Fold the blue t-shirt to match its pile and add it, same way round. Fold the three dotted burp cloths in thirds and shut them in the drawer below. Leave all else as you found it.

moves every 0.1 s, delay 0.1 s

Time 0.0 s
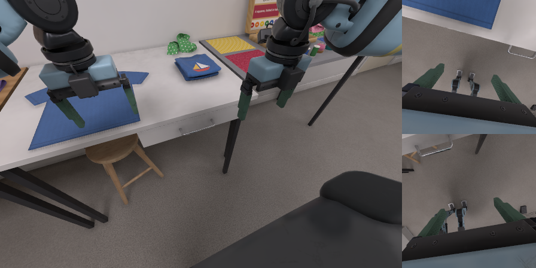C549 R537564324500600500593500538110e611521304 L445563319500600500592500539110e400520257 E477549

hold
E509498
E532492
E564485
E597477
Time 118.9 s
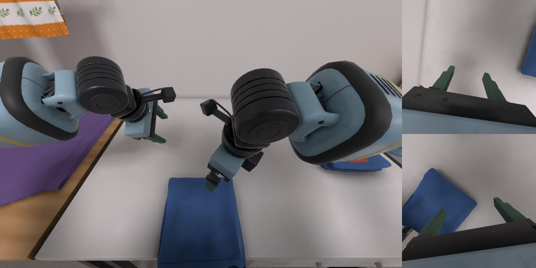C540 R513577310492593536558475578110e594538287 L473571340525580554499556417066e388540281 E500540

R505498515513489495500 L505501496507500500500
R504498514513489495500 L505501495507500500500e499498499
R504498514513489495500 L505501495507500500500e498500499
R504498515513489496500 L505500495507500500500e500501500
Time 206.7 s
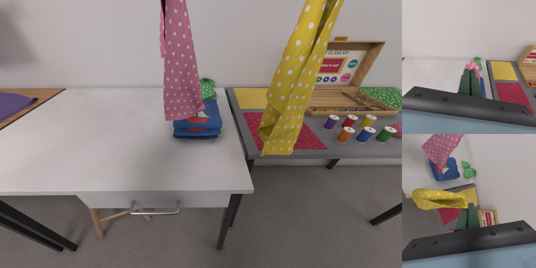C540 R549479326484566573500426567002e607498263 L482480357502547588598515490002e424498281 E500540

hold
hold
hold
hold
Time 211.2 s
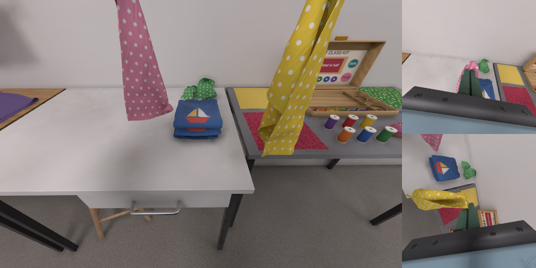C540 R549479326484566573501426567002e607498263 L454480359501547588600507495002e403504278 E500540

L470502504500498498500
L471501503500498498500
L471501503500498498500
L471502504500498498500
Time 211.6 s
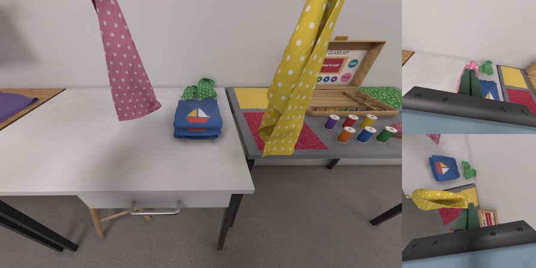C540 R549479326484566573501426567002e607498263 L441481361500547588600504498002e396507276 E500540

L471503504500498497500e484507493
L472502504e485505492
L472502505501499499500e487505494
L471503507500498499500e489505494
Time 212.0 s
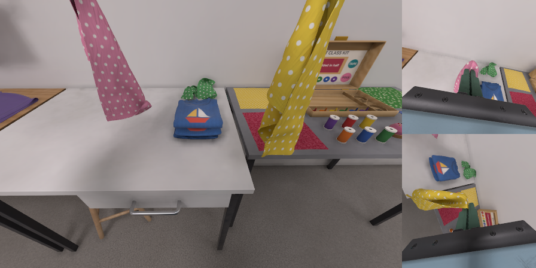C540 R549479326484566573500426567002e607498263 L428482363500547588600501500002e390510274 E500540

L470504509500498499500
L470505511500498500500
L470506513
L469507514500498500500
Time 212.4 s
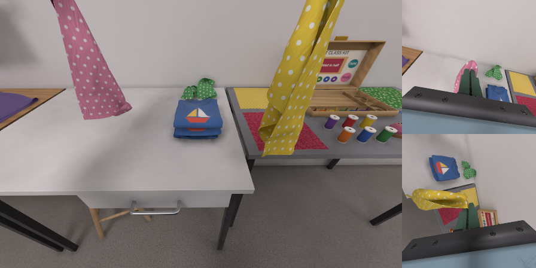C540 R549479326484566573501426567002e607498263 L417484367498547588600500502002e387512272 E500540

L469508515
L471509516501498500500
L472509516501498500500
L473510515500498500500
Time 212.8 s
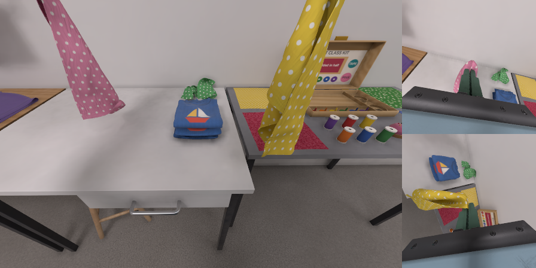C540 R549479326484566573501426567002e607498263 L402488375496547588600500505002e385515273 E500540

L474511514500498500500
L476512513
L478512511500498500500
L480514508500498500500
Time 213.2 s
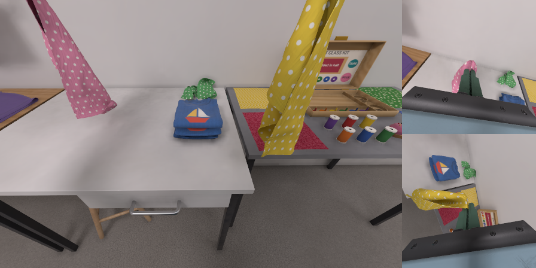C540 R549479326484566573500426567002e607498263 L391493381494547588600500507002e386517274 E500540

L484516506e493505497
L485518504499499500500
L486521502498499500500
L488527502497500500500
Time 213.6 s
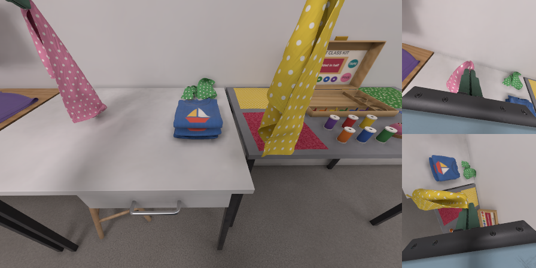C540 R549479326484566573500426567002e607498263 L385500383492548587600500509002e383519273 E500540

L489531502497500500500
L490533501497500499500
L493532500497500499500
L496530499497500500500
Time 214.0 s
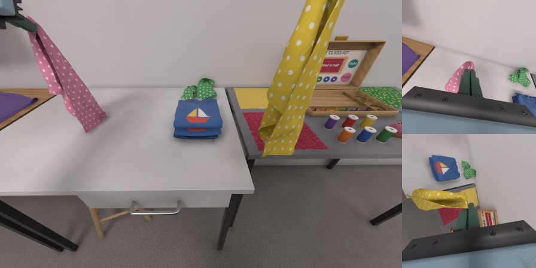C540 R549479326484566573500426567002e607498263 L380514384492552585600500509002e380526272 E500540

L498529497496501500500
L499528493495502500500
L500527488495502499500
L500526484495502499500e486509487
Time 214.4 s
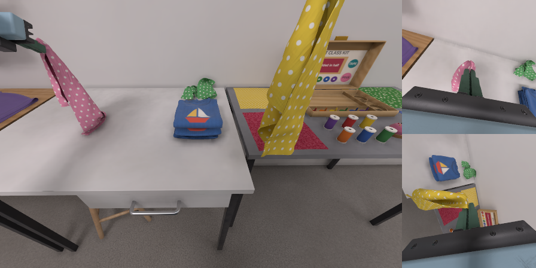C540 R549479326484566573501426567002e607498263 L379527381494557582600500507002e376532270 E500540

L500526481495502500500e485509484
L501525478494503500500e485509482
L501526477494503499500e485507481
L500526476494502499500e486508481
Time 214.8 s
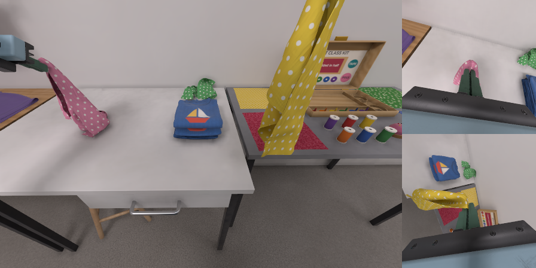C540 R549480326484566573500426567002e607499263 L380540372498564577600500503002e367537261 E500540

L500525477495502499500
L501524478495502500500
L501524478494501500500
L500525479493501499500
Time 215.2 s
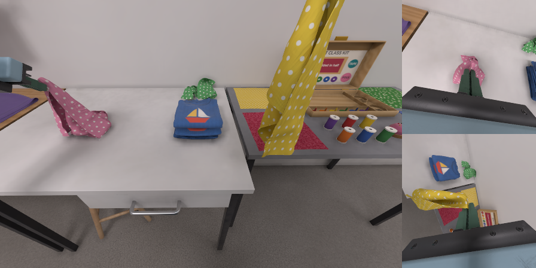C540 R549479326484566573501426567002e607498263 L380550361499570571600500501002e362541253 E500540

L500525480493501499500
L500524479493500500500
L501523478492500500500
L500524478492500500500
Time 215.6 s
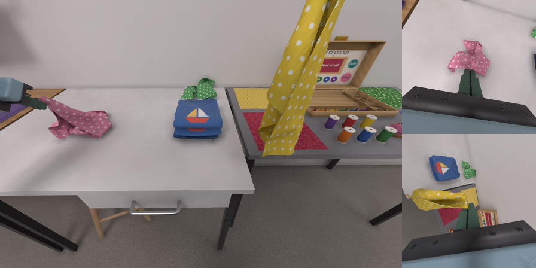C540 R549479326484566573501426567002e607498263 L380561352500577563600500500002e359543247 E500540

L500524479493500500500
L500524478493500500500
L501523478493500500500
L501523478493500499500
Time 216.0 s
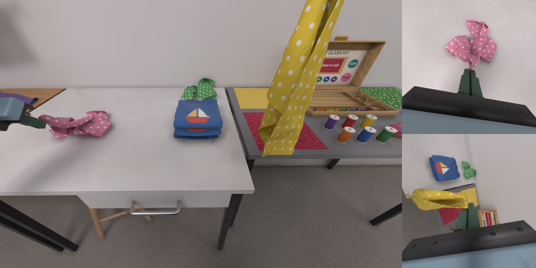C540 R549479326484566573501426567002e607498263 L380572343500584555600500500002e357545241 E500540

L500522478492500499500
L500523477492500500500
L500522477492500500500
L500522477492500500500
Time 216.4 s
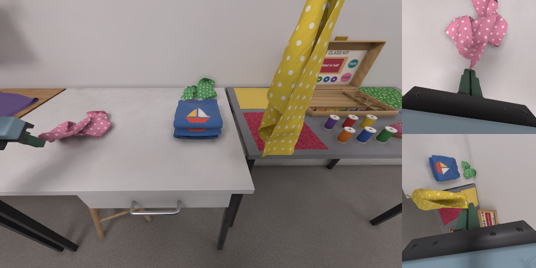C540 R549479326484566573501426567002e607498263 L379582333500589545600500500002e355545236 E500540

L501522477492500500500
L501521478492500500500
L500517481493500500500
L500513485495500500500
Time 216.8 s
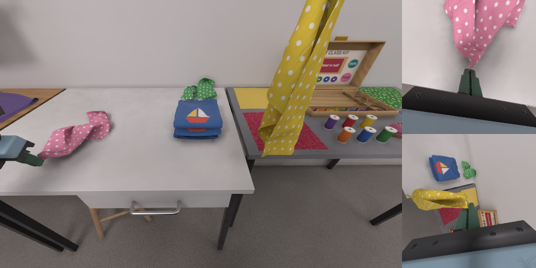C540 R549479326484566573501426567002e607498263 L380591323500594534600500500002e354546232 E500540

L500509490497500499500
L500506494498500499500
hold
hold
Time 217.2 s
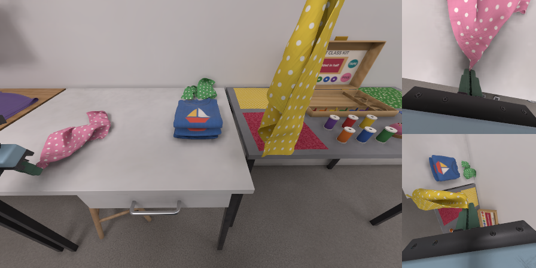C540 R549479326484566573501426567002e607498263 L380594320500595531600500500002e353546230 E500540

L500500500
hold
L500500500500500500531
hold
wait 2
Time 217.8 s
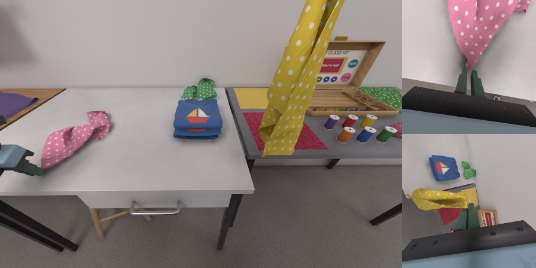C540 R549479326484566573501426567002e607498263 L380594320500595531600500500017e353546230 E500540

hold
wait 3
L500499500
L500495498
L500488497
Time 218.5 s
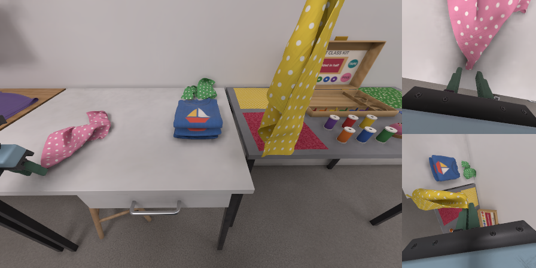C540 R549479326484566573501426567002e607498263 L380593320500595531600500500033e353546230 E500540

L500478495
L501470493500501501500
L503471495500505502500
L506476500500509503500
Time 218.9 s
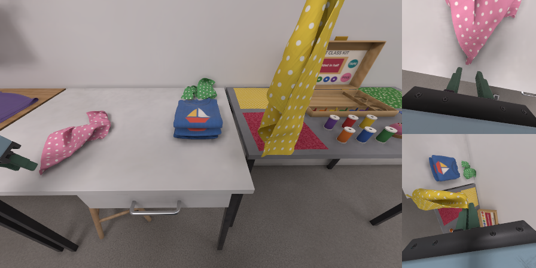C540 R549479326484566573501426567002e607498263 L380583317500595531600501498033e353544229 E500540

L514481506500513505500e502496514
L523484511500516506500e505496521
L532485515501518506500e508496529
L538488518501518506500
